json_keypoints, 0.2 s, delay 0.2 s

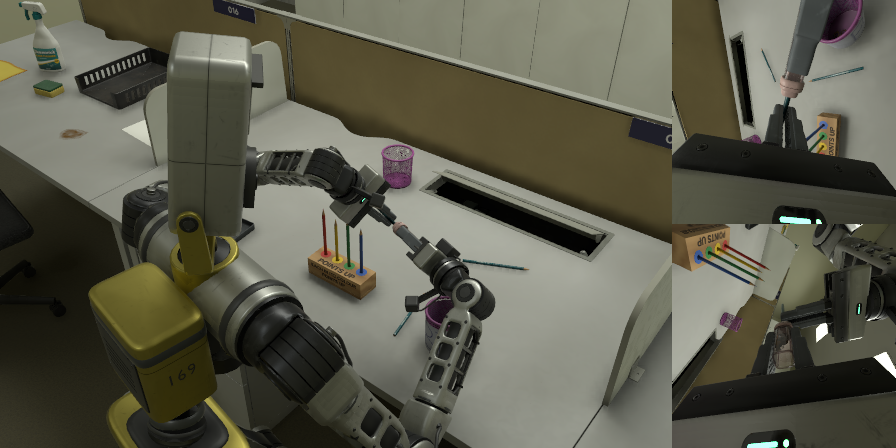R 459 -15 249, 21 98 0, -62 13 77, 21. L 468 51 256, 63 -14 -76, -74 16 -65, 5. Base. Camera -295 -743 1053, 50 63 -59, 77 -64 -4
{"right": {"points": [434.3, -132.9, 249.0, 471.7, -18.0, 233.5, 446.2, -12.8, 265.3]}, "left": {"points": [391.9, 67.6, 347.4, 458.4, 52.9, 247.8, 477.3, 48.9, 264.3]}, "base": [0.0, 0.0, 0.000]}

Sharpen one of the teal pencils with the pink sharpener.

{"right": {"points": [435.0, -133.2, 249.3, 475.6, -19.1, 250.4, 444.1, -12.4, 247.9]}, "left": {"points": [391.9, 67.5, 347.1, 460.2, 52.6, 249.0, 475.5, 49.3, 262.3]}, "base": [0.2, -0.1, 0.000]}
